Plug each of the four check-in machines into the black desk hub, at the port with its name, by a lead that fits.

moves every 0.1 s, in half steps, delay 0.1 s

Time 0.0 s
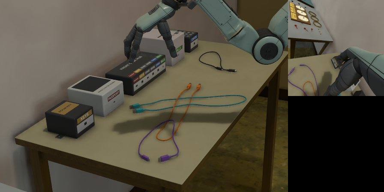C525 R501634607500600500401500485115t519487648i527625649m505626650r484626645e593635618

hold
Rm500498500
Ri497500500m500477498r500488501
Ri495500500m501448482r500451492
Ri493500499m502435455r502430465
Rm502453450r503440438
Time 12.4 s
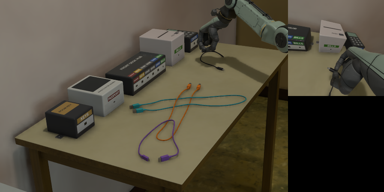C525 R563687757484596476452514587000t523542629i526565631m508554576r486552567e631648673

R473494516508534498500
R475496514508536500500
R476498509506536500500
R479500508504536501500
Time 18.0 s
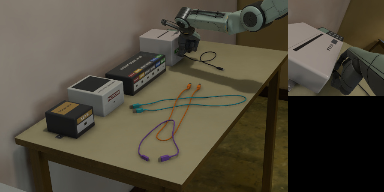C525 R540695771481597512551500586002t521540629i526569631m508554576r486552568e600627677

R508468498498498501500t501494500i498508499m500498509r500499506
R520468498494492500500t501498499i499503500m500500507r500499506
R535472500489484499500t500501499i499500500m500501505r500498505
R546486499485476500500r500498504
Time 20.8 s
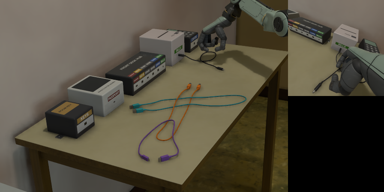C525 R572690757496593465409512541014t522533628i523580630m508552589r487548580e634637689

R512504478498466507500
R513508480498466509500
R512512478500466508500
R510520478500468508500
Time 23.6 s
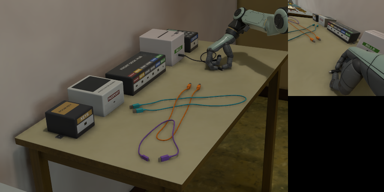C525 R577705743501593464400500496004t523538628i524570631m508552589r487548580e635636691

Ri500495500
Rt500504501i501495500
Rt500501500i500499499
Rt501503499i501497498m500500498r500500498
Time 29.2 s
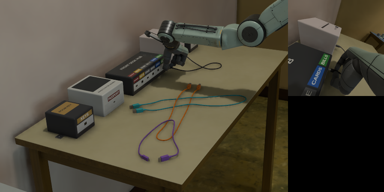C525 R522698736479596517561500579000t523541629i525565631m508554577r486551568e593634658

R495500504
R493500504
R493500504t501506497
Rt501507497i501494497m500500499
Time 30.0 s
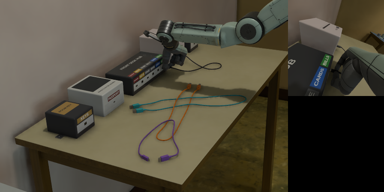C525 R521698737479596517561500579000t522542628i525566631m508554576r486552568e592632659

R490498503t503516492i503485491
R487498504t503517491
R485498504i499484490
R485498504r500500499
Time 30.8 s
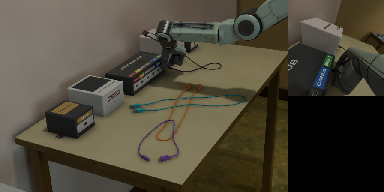C525 R519697738479596517561500579000t521542628i525565631m508554576r486552567e589628660

R492500502
R496498501
hold
hold
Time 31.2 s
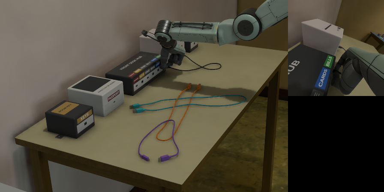C525 R519698738478596517561500579000t521542629i525565632m508554576r486552567e589629660

R498500501t503513494i503486492
Rt501505498i501494497
R499500498t499500500i500501500
R499498498t500499500
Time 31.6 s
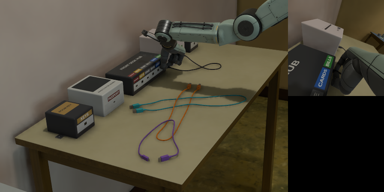C525 R519697738478596517561500579000t521542629i525566632m508554576r486552567e590630660

R499496498i500501500
R499494498t500499500i500501500
R501486498t500497500i500502500
R503478497t500494500i499508499m500499503r500499503
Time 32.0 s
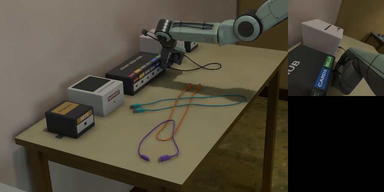C525 R519696738478596517561500579001t521540629i524568632m508554576r486552567e590630659

R505472496t501491500i499511498m500500507r500498506
R508468493t501490501i498512499m500500507r500499506
R518466482501500498500t501489501i499510499m500500507r500499507
R528466467503500497500t500489502i499510500m500500506r500499506
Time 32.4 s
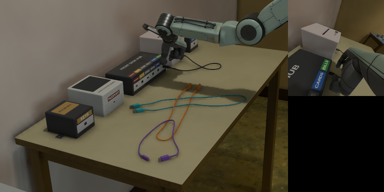C525 R520690736478596517561500579017t522531629i523580631m508553583r487550573e592633658

R543482448505500494500t497489506i498510502m500499505r500498505
R553496432505500494500t496489512i497510508m500500504r500499503
R547492424507496496500t497494510i498506508
R533478420508490500500t498498505i499505506r500500501
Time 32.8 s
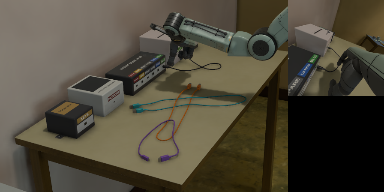C525 R530686724481596520560495580037t519517639i521593636m508553589r487549579e601644650

R511464424510484505500t501501499
R487452433509480510500t502501497
R488456439509480510500
R504470443508484506500
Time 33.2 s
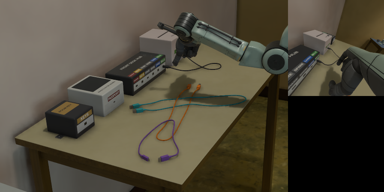C525 R530676708473593524550492586038t520517639i520596640m508553590r487548580e610653639

R509480454506490505500
R505480465504492505500
R500488479
R498496494500498500500
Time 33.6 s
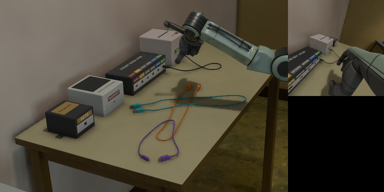C525 R531672699468591526543490590039t520517638i520596640m508553590r487548580e616658633

hold
hold
Rt501501502i502497502m499495499r500495499
Rt507519501i504495503m499499494r500499495
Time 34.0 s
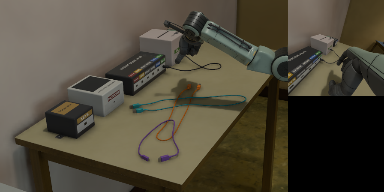C525 R531671698468591526543490590038t520517639i521596640m508552590r487547580e616658633

Rt507519501m499499494
Rt507521500i504495502m499499494r500500494
Rt506521498i503495502m500499495r500498496
Rt506521497i503495502m500499495r500498496
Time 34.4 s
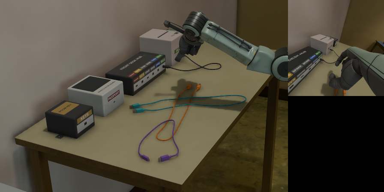C525 R531671698468591526543490590013t528538640i525590643m507550583r487546573e616658633

Rt505520495i501495501m500499495
Rt502515498i501498502r500500499
Rt496511500
Rt495505503i500501502
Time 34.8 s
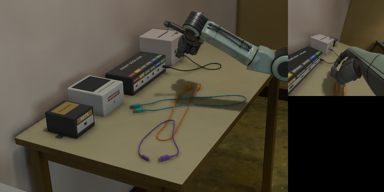C525 R531671698468591526543490590000t533561637i527585646m507549577r487545571e616658633

Rt496501504i500503502
Rt499498504i500503502
R499502496t500498503i500504502
R486510479502494501500t500497503i500504502
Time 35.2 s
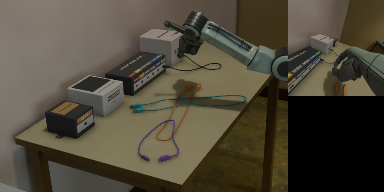C525 R531672698468591526543490590000t528562642i527589649m507549577r487545571e616658633

R474518460504488505500t499497502i500504501
R462524440506484507500i500503500
R455528430509480508500i500502500
R451530425507478508500
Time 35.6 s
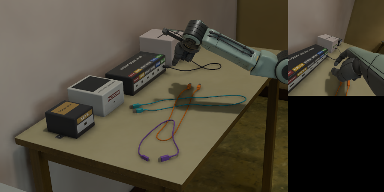C525 R523676686461588526532487594000t527560644i527594649m507549577r487545571e619659628

R451534423507478508500
R452538422507478508500
R452536422505478509500
R452530422505476511500
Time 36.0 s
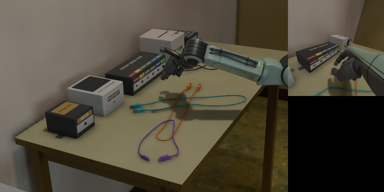C525 R512683671453585524519484597000t527560644i527594650m507549577r487545571e621660623

R452524422505476511500
R455520424505476509500
R461518430505478509500
R470522446504482507500
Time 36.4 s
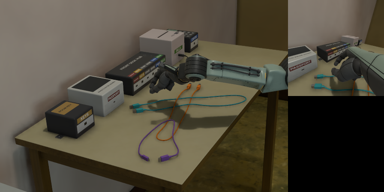C525 R500689652442580518502480598000t527560644i527594650m507549577r487545571e622661618

R479530462502488506500
R489530478501492504500
R497528490
R499516498
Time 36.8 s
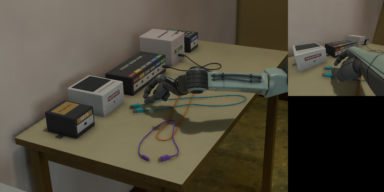C525 R497695646440578515496478597000t527560644i527594650m507549577r487545571e622661617

R500504500
hold
hold
R482512495
R468524491
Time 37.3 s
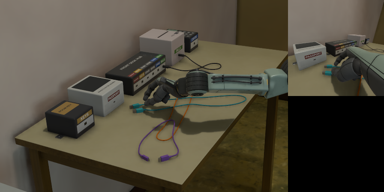C525 R497696646439578515496478597000t527560644i527594650m507549577r487545571e622661617

R477524492498498501500
R493520496
R500514500500500500500
R500508500
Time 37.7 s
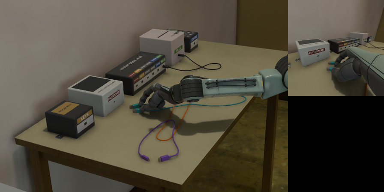C525 R492702645439578514495479598000t527560644i527594650m507549577r487545571e617659616

R500506500
R500504500
hold
hold
R500502500t500499501
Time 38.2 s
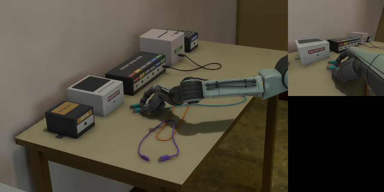C525 R493702645439578514495479598000t528560644i527594650m507549577r487545571e617659616

Rt499498501
Rt499497501
Rt503498501i500490501
Rt503501499
Rt502503498i500489500
Rt499505497i500489499
Rt499507497i500486498
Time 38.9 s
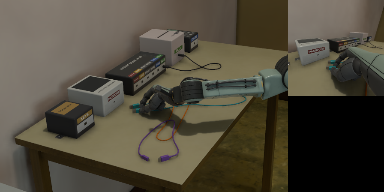C525 R493703645439578514495479598000t531560643i528586651m507549577r487545571e617659616

Rt499508497
Rt499510496
Rt500512495
Rt501513493
